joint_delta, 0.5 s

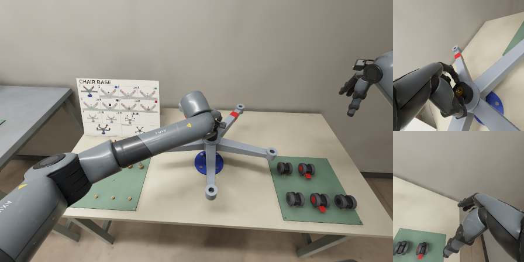R joints -2 69 22 108 50 -86 39, 499 -578 370, 0 -1 -100, 82 -57 0, 96, tips 17 -13 122, 29 106 123, 6 107 125, -18 107 121. L joints 64 16 -68 82 40 -61 43, 598 -157 206, 0 0 -100, -80 60 0, 20, tips 17 -20 107, 26 -71 108, 6 -44 74, -13 -40 66. Torso joints 681. Base. Head -10 46. Camera 129 -14 711, 69 -12 -72, -18 -98 0

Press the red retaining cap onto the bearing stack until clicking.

L511509516518511477501498t500498500i500502500m500500500r500500501 B500500500 E499500
